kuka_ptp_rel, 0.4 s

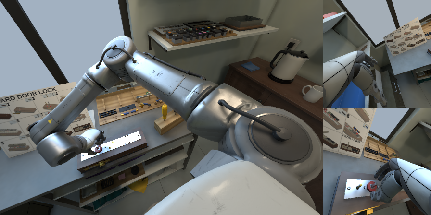R joints 94 18 -101 92 -111 91 -36, 532 10 97, 1 -1 -100, 69 -72 1, 44, tips 14 20 134, 26 80 135, 7 80 135, -11 44 71. L joints -16 86 59 129 95 -95 33, 405 514 466, 0 0 -100, -100 0 0, 104, tips 9 10 133, 25 -112 135, 7 -113 135, -11 -113 131. Torso joints 720. Base. Head -39 46. Camera 117 -48 660, 54 -44 -72, -63 -78 0

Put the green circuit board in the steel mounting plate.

R: PTP_REL {A1 -9.54, A2 2.04, A3 11.53, A4 1.33, A5 -9.80, A6 10.38, A7 -5.01}
R: GRIP(43.7)
L: PTP_REL {A1 -0.02, A2 -0.11, A3 0.04, A4 -0.03, A5 -0.02, A6 -0.03, A7 -0.11}
